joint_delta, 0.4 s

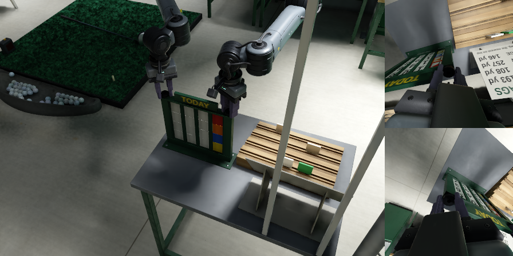R joints -8 3 -41 97 71 -86 110, 295 -91 259, 0 0 -100, -65 76 0, 29. L joints -11 6 -9 101 -70 -86 -125, 294 151 261, 0 0 -100, 44 90 0, 29. Torso joints 786. Base. Camera 1054 428 1022, -61 -34 -72, -43 90 -6

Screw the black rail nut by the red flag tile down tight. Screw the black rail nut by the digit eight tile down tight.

R501499500499503500503517 L501500499500498500498517 B500500500
